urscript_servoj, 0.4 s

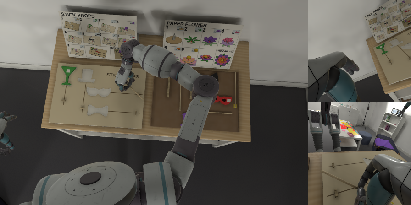R joints 97 35 -91 84 117 -85 -78, 623 -98 67, -20 -16 -97, -63 78 0, 0, tips 24 47 133, 28 66 136, 9 54 86. L joints 67 124 -59 144 70 -35 44, 403 465 271, 0 0 -100, -100 0 0, 119, tips 21 14 152, 30 -130 154, 6 -130 154. Torso joints 480. Base. Camera 162 -167 1504, 23 -4 -97, -13 -99 1
servoj([1.6942, 0.6045, -1.5932, 1.4739, 2.0448, -1.4851, -1.3679]) # right
rq_move(255) # right
set_thumb([0.024, 0.047, 0.133]) # right
set_index([0.028, 0.066, 0.136]) # right
set_middle([0.009, 0.054, 0.086]) # right
servoj([1.1718, 2.1574, -1.0257, 2.5098, 1.2193, -0.6066, 0.7613]) # left
rq_move(0) # left
set_thumb([0.021, 0.014, 0.152]) # left
set_index([0.030, -0.130, 0.154]) # left
set_middle([0.006, -0.130, 0.154]) # left
set_torso([0.480])
set_base([0.000, 0.000, 0.0000])

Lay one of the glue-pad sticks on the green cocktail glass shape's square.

servoj([1.6843, 0.4935, -1.5740, 1.4347, 2.0372, -1.2954, -1.1246]) # right
set_thumb([0.024, 0.050, 0.132]) # right
set_index([0.027, 0.064, 0.135]) # right
servoj([1.1725, 2.1593, -1.0268, 2.5095, 1.2215, -0.6034, 0.7591]) # left
set_base([0.000, 0.000, 0.0003])
